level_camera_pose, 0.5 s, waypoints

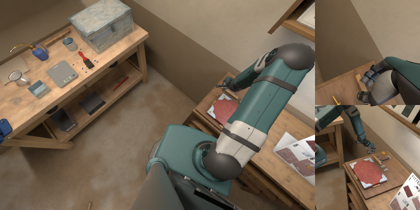R 491 824 457, 11 99 -6, 37 1 93, 21, tips 15 29 124, 24 65 125, 7 65 125. Camera 907, 0 93 36, 100 0 0
R623706364511599494537501593021t500500500i500500500m500500500

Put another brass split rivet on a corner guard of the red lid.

R627709371513599493535502594021
